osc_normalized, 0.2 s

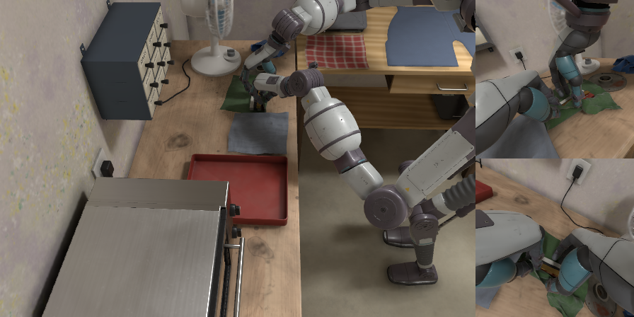R 728 -179 870, -11 14 -98, 99 -5 -12, 51, tips 21 22 153, 29 94 155, 6 93 155. L 712 -119 871, 16 -34 -93, -92 29 -26, 0, tips 22 -51 154, 33 -65 156, 6 -61 154. Base. Camera 677 1075 1855, 8 -67 -74, -100 -7 -4

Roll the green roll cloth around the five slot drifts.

[-0.013, -0.003, -0.004, 0.062, -0.101, 0.001, 0.14, 0.000, 0.000, 0.000, 0.000, 0.000, 0.000, 0.000, 0.000, 0.000, 0.015, -0.003, -0.003, -0.013, 0.011, -0.009, 0.99, 0.000, 0.000, 0.000, 0.000, 0.000, 0.000, 0.000, 0.000, 0.000, 0.000, 0.000, 0.000]
